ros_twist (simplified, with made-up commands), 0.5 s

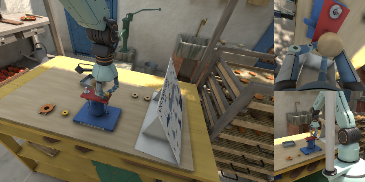R 466 -29 180, -1 0 -100, 99 -17 -1, 21, tips 0 -17 144, 10 -14 136, -2 21 142. Base. Camera 85 -206 547, 77 10 -63, 21 -97 11

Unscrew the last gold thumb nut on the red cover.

twist: {linear: {x: -0.001, y: -0.001, z: 0.050}, angular: {x: 0.00, y: 0.00, z: 0.00}}
gripper: {position: 0.032}
thumb: {thumb_x: 0.000, thumb_y: -0.054, thumb_z: 0.021}
index: {index_x: 0.054, index_y: 0.009, index_z: 0.017}
middle: {middle_x: -0.053, middle_y: 0.050, middle_z: 0.032}
cmd_vel: {linear: {x: 0.000, y: 0.000}, angular: {z: 0.000}}
